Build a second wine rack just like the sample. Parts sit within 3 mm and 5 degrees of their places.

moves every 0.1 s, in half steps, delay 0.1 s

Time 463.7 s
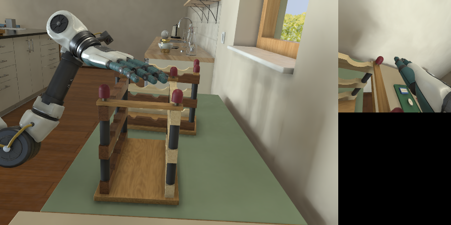C519 R479543398537590479578457454030t556603575i527644597m504653602r482645598l460622585e408579404

R482522520496498498500
R489512513
R494504506499500498500
hold
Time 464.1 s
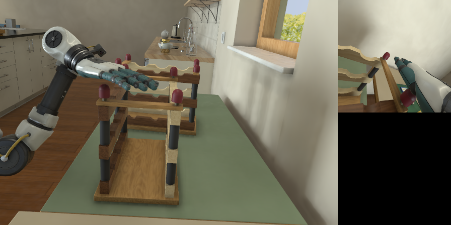C519 R476549403540588477577453456030t556603575i527644597m504653602r482645598l460622585e402586408

hold
hold
hold
R497502502
R498512501501500497500
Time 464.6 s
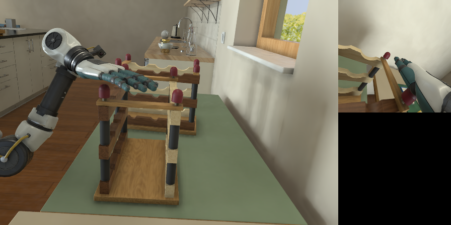C519 R475549403541588476577453456030t556603575i527644597m504653602r482645598l460622585e402587408

R498522501
R499524498
R497522499499498498500
R498516501
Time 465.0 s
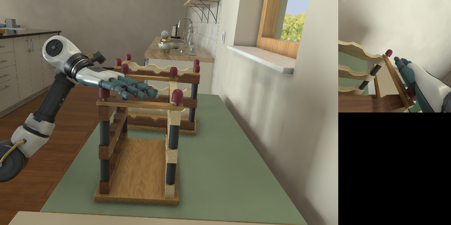C519 R476554403542588477576452456030t556603575i527644597m504653602r482645598l460622585e400590406

R498512501
R501516502
R501522502
R501526502
